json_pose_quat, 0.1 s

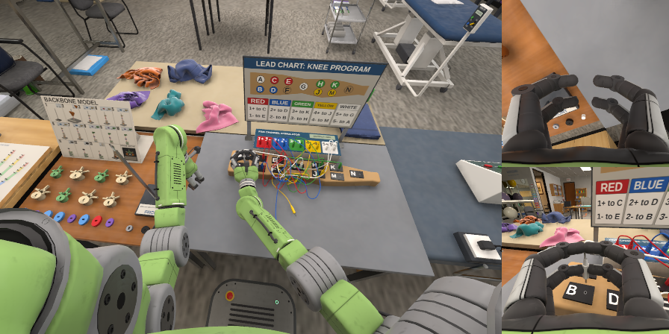R 629 96 889, 98 21 -5, 21 -98 0, 0, tips 19 -6 130, 18 5 130, -18 10 129, -18 -10 129. L 494 296 844, 0 0 -100, -48 -88 0, 19, tips 19 17 130, 18 -18 130, -18 -18 131, -18 18 130. Base. Camera 105 8 1541, 57 6 -82, 11 -99 0
{"right": {"position": [0.629, 0.096, 0.889], "rotation": [0.074, -0.720, -0.075, -0.685], "gripper": 0.000, "thumb": [0.019, -0.006, 0.130], "index": [0.018, 0.005, 0.130], "middle": [-0.018, 0.010, 0.129], "ring": [-0.018, -0.010, 0.129]}, "left": {"position": [0.494, 0.296, 0.844], "rotation": [0.001, -0.969, 0.247, -0.001], "gripper": 0.019, "thumb": [0.019, 0.017, 0.130], "index": [0.018, -0.018, 0.130], "middle": [-0.018, -0.018, 0.131], "ring": [-0.018, 0.018, 0.130]}, "base": [0.000, 0.000, 0.000]}

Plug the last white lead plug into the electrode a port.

{"right": {"position": [0.648, 0.099, 0.887], "rotation": [0.059, -0.713, -0.059, -0.696], "thumb": [0.019, 0.011, 0.116], "index": [0.018, -0.022, 0.107], "middle": [-0.018, -0.016, 0.109], "ring": [-0.018, 0.016, 0.110]}, "left": {"position": [0.493, 0.297, 0.844], "index": [0.018, -0.018, 0.131]}}
